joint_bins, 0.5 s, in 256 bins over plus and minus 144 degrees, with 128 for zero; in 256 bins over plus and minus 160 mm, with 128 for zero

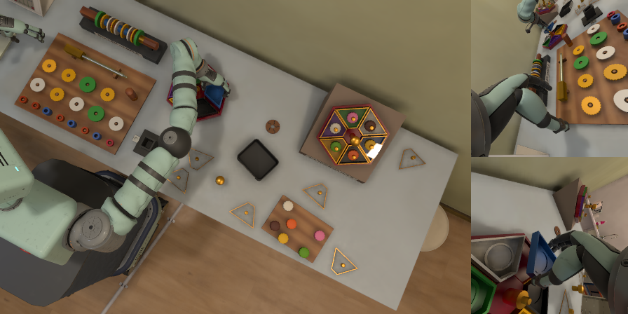R joints 100 37 -85 47 116 -134 151, 659 -271 74, -26 -6 -97, 20 -98 0, 60, tips 12 3 104, 20 75 105, 6 76 105. L joints 49 91 -25 104 135 -75 -13, 511 336 148, 0 0 -100, -55 84 0, 68, tips 13 1 104, 20 -79 105, 6 -80 105. Torso joints 151. Base. Camera 304 -505 1279, 15 5 -99, 46 -89 2

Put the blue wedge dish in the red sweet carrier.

127 128 128 128 127 129 128 143 129 128 128 128 128 128 128 128 128 128 128 128 128 128 128 128 215 128 128 128 128 128 128 128 128 128 128 128 128 128
